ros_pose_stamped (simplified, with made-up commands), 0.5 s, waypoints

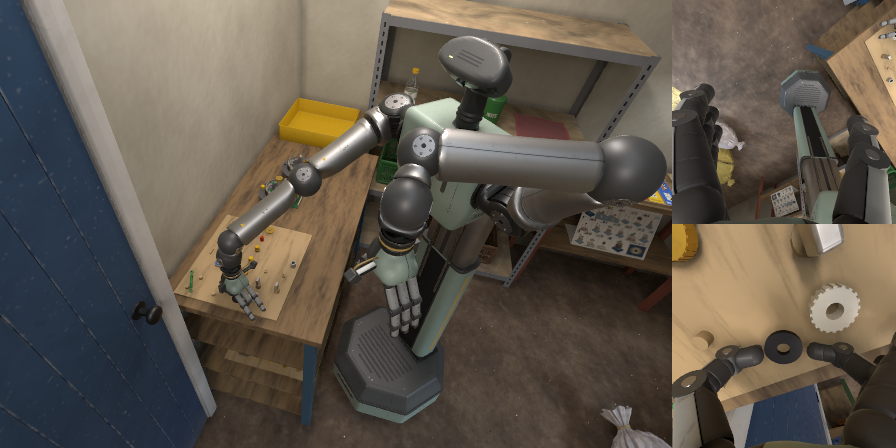R 654 -221 8, 0 -1 -100, -39 92 -1, 39, tips 0 -28 128, 23 103 129, 0 28 129, -23 98 133. L 493 268 546, 0 0 -100, 0 -100 0, 126, tips 0 76 145, 23 -74 147, 0 -74 147, -23 -74 147. Base. Camera 821 558 1135, -41 -59 -70, -86 51 8
right_pose: {position: {x: 0.6538, y: -0.2206, z: 0.0083}, orientation: {x: 0.199, y: -0.980, z: 0.003, w: 0.001}}
right_gripper: {position: 0.0386}
right_thumb: {thumb_x: 0.0000, thumb_y: -0.0279, thumb_z: 0.1282}
right_index: {index_x: 0.0230, index_y: 0.1027, index_z: 0.1289}
right_middle: {middle_x: 0.0000, middle_y: 0.0284, middle_z: 0.1293}
right_ring: {ring_x: -0.0230, ring_y: 0.0983, ring_z: 0.1330}
left_pose: {position: {x: 0.4930, y: 0.2676, z: 0.5456}, orientation: {x: 1.000, y: 0.000, z: -0.001, w: 0.001}}
left_gripper: {position: 0.1261}
left_thumb: {thumb_x: 0.0000, thumb_y: 0.0757, thumb_z: 0.1449}
left_index: {index_x: 0.0230, index_y: -0.0740, index_z: 0.1466}
left_middle: {middle_x: 0.0000, middle_y: -0.0740, middle_z: 0.1466}
left_ring: {ring_x: -0.0230, ring_y: -0.0740, ring_z: 0.1466}
base: {forward: 0.0000, left: 0.0000, turn_left: 0.000}

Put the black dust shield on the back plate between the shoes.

right_pose: {position: {x: 0.6523, y: -0.2210, z: 0.0054}, orientation: {x: 0.199, y: -0.980, z: 0.004, w: 0.002}}
right_gripper: {position: 0.0285}
right_thumb: {thumb_x: 0.0000, thumb_y: -0.0232, thumb_z: 0.1286}
right_index: {index_x: 0.0230, index_y: 0.1026, index_z: 0.1290}
right_middle: {middle_x: 0.0000, middle_y: 0.0216, middle_z: 0.1306}
right_ring: {ring_x: -0.0230, ring_y: 0.1023, ring_z: 0.1290}
left_pose: {position: {x: 0.4931, y: 0.2673, z: 0.5459}, orientation: {x: 1.000, y: 0.000, z: -0.001, w: 0.000}}
base: {forward: 0.0001, left: -0.0001, turn_left: 0.000}
